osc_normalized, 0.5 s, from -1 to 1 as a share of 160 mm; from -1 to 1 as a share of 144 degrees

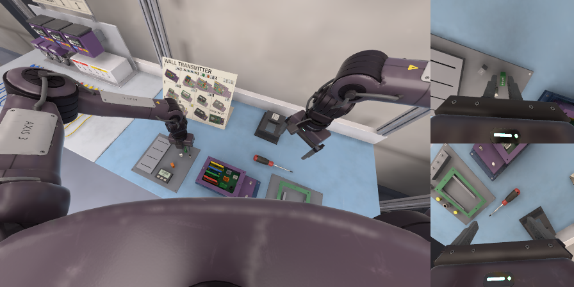R 385 -289 233, 0 0 -100, 87 50 0, 110. L 472 157 27, 0 0 -100, -15 -99 0, 24. Base. Head 0 60. Camera 122 -1 697, 49 0 -87, 0 -100 0

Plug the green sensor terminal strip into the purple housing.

[0.000, 0.000, 0.000, 0.000, 0.000, 0.000, -1.00, 0.002, -0.004, 0.025, 0.000, 0.000, 0.000, 1.00, 0.000, 0.000, 0.000, 0.000, 0.000]
